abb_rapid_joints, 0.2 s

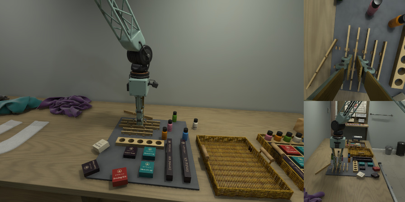R joints 34 44 100 0 37 55, 692 -447 34, 0 0 -100, -100 0 0, 15. Torso joints 59. Base. Camera 7 -571 442, 92 9 -39, 10 -99 2
MoveAbsJ [34.1,44.0,99.5,0.4,36.6,55.3], vmax, fine, tool0;
g_MoveTo 15.0;
Set_torso [59.4];
Set_base [0.0,0.0,0.0];

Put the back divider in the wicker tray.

MoveAbsJ [34.2,43.9,99.7,0.7,36.4,55.1], vmax, fine, tool0;
g_MoveTo 0.0;
